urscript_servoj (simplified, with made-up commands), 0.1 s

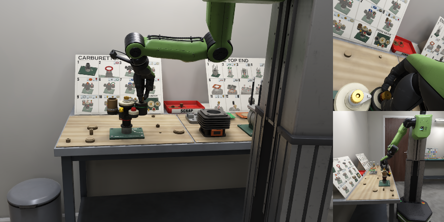R joints -14 32 112 -111 115, 289 -406 147, 2 4 -100, -35 -94 -4, 12, tips 12 32 124, 24 60 125, 6 57 122, -10 42 56. Torso joints 858. Base. Camera 220 719 414, -2 -96 -27, -100 1 4
servoj([-0.2527, 0.5638, 1.9477, -1.9322, 2.0050])
rq_move(224)
set_thumb([0.012, 0.032, 0.124])
set_index([0.024, 0.060, 0.125])
set_middle([0.006, 0.057, 0.122])
set_ring([-0.010, 0.042, 0.056])
set_torso([0.858])
set_base([0.000, 0.000, 0.0000])

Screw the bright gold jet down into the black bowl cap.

servoj([-0.3467, 0.6144, 2.0090, -1.7718, 1.8378])
rq_move(210)
set_thumb([0.013, 0.030, 0.124])
set_index([0.024, 0.063, 0.125])
set_middle([0.006, 0.061, 0.123])
set_base([0.000, 0.000, -0.0001])
